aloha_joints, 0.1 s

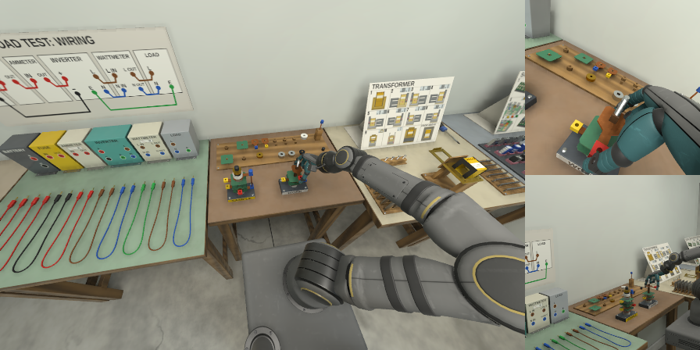R joints -52 -42 -71 136 -17 29 -2, 390 -54 110, 1 39 -92, 100 -3 0, 46, tips 12 -1 105, 12 77 105, 5 38 53. Torso joints 476. Base. Head -10 52. Camera 13 145 614, 61 -11 -79, -17 -99 0
[-0.916, -0.736, -1.231, 2.372, -0.291, 0.508, -0.034, 0.57, 0.012, -0.001, 0.105, 0.012, 0.077, 0.105, 0.005, 0.038, 0.053, 0.476, 0.000, 0.000, 0.000, -0.173, 0.909]

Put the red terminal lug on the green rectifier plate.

[-0.973, -0.726, -1.331, 2.407, -0.307, 0.426, -0.065, 0.38, 0.013, 0.014, 0.106, 0.014, 0.064, 0.106, 0.005, 0.038, 0.053, 0.476, 0.000, 0.000, 0.000, -0.174, 0.909]
